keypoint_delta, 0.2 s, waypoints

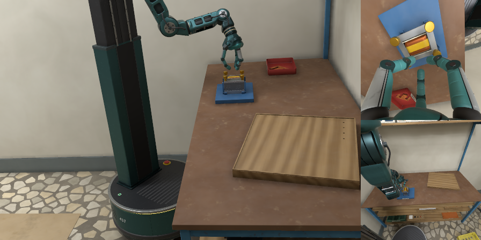R 198 636 1941, 0 100 0, -53 0 85, 29, tips 0 -23 153, 20 11 152, -20 11 153. Base. Camera 774, -4 42 91, 99 10 0

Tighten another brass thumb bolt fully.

R483500502509500513491500486t500500500i500500500m500500500
